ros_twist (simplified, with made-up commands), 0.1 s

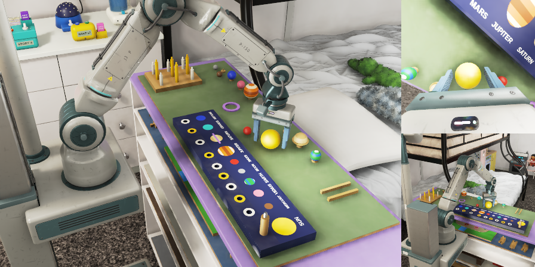R 566 -135 34, -1 0 -100, -63 78 1, 75. Base. Camera -49 -999 754, 34 76 -56, 91 -42 -1

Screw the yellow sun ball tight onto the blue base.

twist: {linear: {x: 0.001, y: 0.001, z: -0.008}, angular: {x: 0.00, y: 0.00, z: 0.00}}
gripper: {position: 0.035}
cmd_vel: {linear: {x: 0.000, y: 0.000}, angular: {z: 0.00}}
